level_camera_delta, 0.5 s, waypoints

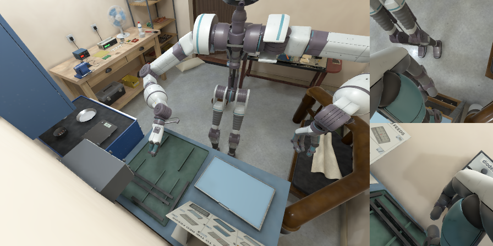R -256 809 504, -26 87 -42, -15 -47 -87, 2, tips 24 42 133, 27 74 135, 9 54 93. L 536 783 456, 7 89 -46, 25 -46 -85, 25, tips 21 -35 153, 30 -81 155, 6 -81 155. Base. Camera 992, -8 74 67, 99 10 0

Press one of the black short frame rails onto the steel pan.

R585566446529434500501t501500499i500500500m500500499 L499500499500500500499t500500500m500500500 B500500500
